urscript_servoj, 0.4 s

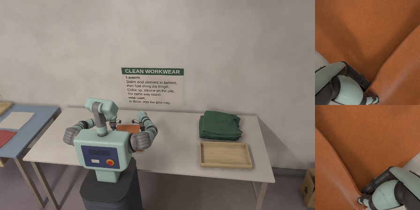R joints 62 14 -42 45 99 -126 70, 485 -103 48, -80 -10 -59, 58 7 -81, 0, tips 15 38 104, 19 44 106, 4 38 105. L joints 62 29 -59 61 114 -115 80, 465 138 47, -81 -4 -59, -59 -3 81, 0, tips 13 -31 105, 18 -43 106, 3 -41 106. Torso joints 293. Base. Camera -1069 -582 1449, 82 17 -55, 16 -99 -6
servoj([1.0882, 0.2412, -0.7306, 0.7777, 1.7286, -2.1976, 1.2206]) # right
rq_move(255) # right
set_thumb([0.015, 0.038, 0.104]) # right
set_index([0.019, 0.044, 0.106]) # right
set_middle([0.004, 0.038, 0.105]) # right
servoj([1.0779, 0.5104, -1.0307, 1.0585, 1.9880, -2.0080, 1.3975]) # left
rq_move(255) # left
set_thumb([0.013, -0.031, 0.105]) # left
set_index([0.018, -0.043, 0.106]) # left
set_middle([0.003, -0.041, 0.106]) # left
set_torso([0.293])
set_base([0.000, 0.000, 0.0000])

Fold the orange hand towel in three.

servoj([1.1056, 0.2250, -0.7293, 0.7244, 1.7055, -2.1693, 1.1788]) # right
set_thumb([0.019, 0.075, 0.078]) # right
set_index([0.014, 0.014, 0.088]) # right
set_middle([0.004, 0.026, 0.096]) # right
servoj([1.0822, 0.4941, -1.0282, 1.0218, 1.9775, -2.0016, 1.3748]) # left
set_thumb([0.020, -0.075, 0.077]) # left
set_index([0.013, -0.014, 0.088]) # left
set_middle([0.004, -0.026, 0.096]) # left
set_base([0.000, 0.000, -0.0002])
